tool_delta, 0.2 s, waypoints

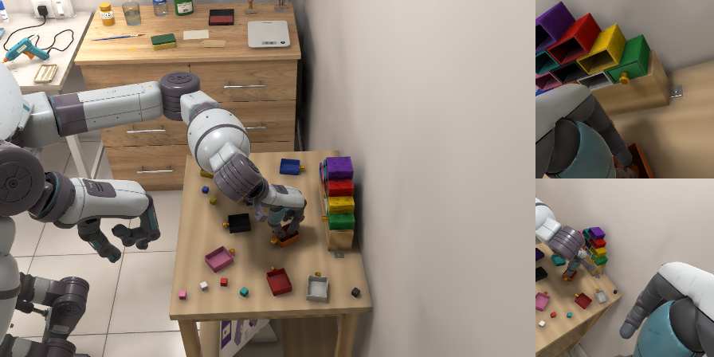R -222 626 506, 0 100 0, 89 0 46, 11, tips 21 35 153, 23 80 154, 9 54 92. L 40 1001 860, 0 100 -1, -86 0 -51, 0, tips 21 -45 153, 24 -72 155, 9 -55 90. Base. Camera 1834, 0 69 72, 100 1 0

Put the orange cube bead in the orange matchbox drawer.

R500500500500500500501t500500500i500500500m500500500 L500500500500499479500t500499500i500501500m500501499 B500500500
